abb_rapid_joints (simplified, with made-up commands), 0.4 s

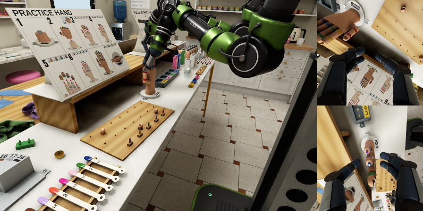R joints -11 11 104 -12 -77 -163, 578 -149 229, -1 -1 -100, -99 13 1, 45, tips 0 -31 146, 12 31 147, -12 31 147. L joints -31 4 108 -30 -110 -40, 519 37 214, 52 -21 -83, -26 89 -39, 24, tips 0 21 145, 12 -20 147, -12 -20 146. Torso joints 814. Base. Camera 171 727 433, 34 -82 -46, -92 -40 4
T_ROB_R: MoveAbsJ [-10.8,11.0,103.6,-12.2,-76.6,-163.2], v10, fine, tool0;
T_ROB_R: g_MoveTo 45.1;
T_ROB_R: Set_thumb [0.0,-31.4,145.5];
T_ROB_R: Set_index [11.5,30.8,146.8];
T_ROB_R: Set_middle [-11.5,30.7,146.8];
T_ROB_L: MoveAbsJ [-30.5,3.9,108.0,-29.9,-109.6,-40.3], v10, fine, tool0;
T_ROB_L: g_MoveTo 24.3;
T_ROB_L: Set_thumb [0.0,21.0,145.2];
T_ROB_L: Set_index [11.5,-20.4,146.7];
T_ROB_L: Set_middle [-11.5,-20.3,146.4];
Set_torso [814.3];
Set_base [0.0,0.0,0.0];

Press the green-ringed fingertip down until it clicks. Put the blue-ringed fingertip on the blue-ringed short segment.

T_ROB_R: MoveAbsJ [-12.0,11.1,103.3,-11.4,-76.2,-163.9], v30, fine, tool0;
T_ROB_R: g_MoveTo 44.9;
T_ROB_R: Set_thumb [0.0,-31.3,145.8];
T_ROB_R: Set_index [11.5,30.3,147.2];
T_ROB_R: Set_middle [-11.5,30.3,147.2];
T_ROB_L: MoveAbsJ [-19.3,-1.9,109.7,-1.6,-109.5,-1.1], v300, fine, tool0;
T_ROB_L: Set_thumb [0.0,21.1,145.2];
T_ROB_L: Set_index [11.5,-20.7,146.8];
T_ROB_L: Set_middle [-11.5,-19.7,146.3];
